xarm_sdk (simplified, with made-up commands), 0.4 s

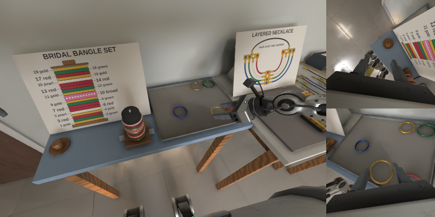R 401 -317 58, 56 44 -71, 62 -79 0, 67. L 357 354 227, 0 0 -100, 70 -71 0, 60. Base. Head -11 48. Camera 117 -16 452, 65 -13 -75, -20 -98 0
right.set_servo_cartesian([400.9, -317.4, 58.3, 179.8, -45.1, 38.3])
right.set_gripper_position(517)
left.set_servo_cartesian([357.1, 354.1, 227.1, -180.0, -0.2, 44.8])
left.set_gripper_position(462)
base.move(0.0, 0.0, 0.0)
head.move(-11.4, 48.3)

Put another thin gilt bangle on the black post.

right.set_servo_cartesian([399.1, -242.3, 115.7, 179.8, -44.9, 47.4])
right.set_gripper_position(479)
left.set_servo_cartesian([357.2, 354.3, 227.0, -180.0, -0.2, 44.8])
